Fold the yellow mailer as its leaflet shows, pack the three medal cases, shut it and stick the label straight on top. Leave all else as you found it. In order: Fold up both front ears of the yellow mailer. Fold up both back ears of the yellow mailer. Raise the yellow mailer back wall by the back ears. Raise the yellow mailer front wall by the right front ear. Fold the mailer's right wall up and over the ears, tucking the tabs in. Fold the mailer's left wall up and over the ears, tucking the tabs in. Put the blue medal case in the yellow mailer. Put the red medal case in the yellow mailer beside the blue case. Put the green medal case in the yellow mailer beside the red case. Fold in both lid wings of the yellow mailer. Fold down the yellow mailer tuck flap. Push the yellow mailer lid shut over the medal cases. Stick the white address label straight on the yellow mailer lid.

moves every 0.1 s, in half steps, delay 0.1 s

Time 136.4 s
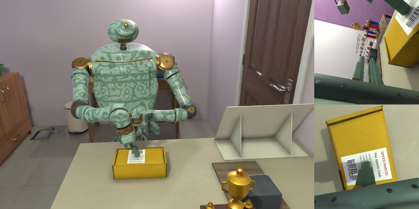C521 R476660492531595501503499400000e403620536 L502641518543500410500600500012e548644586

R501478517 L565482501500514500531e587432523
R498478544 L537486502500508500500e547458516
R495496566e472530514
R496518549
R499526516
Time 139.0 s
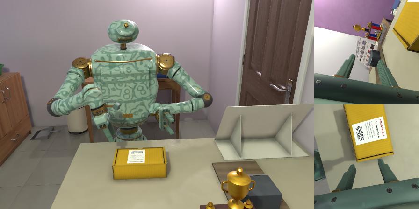C521 R448640499531595501503500400055e376616535 L516637518532500405500600500055e567630591

hold
hold
hold
hold
hold
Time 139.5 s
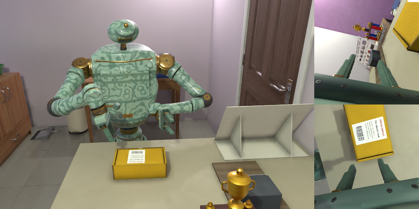C521 R448640499531595501503500400055e376616535 L516637518532500405500600500055e567630591

done
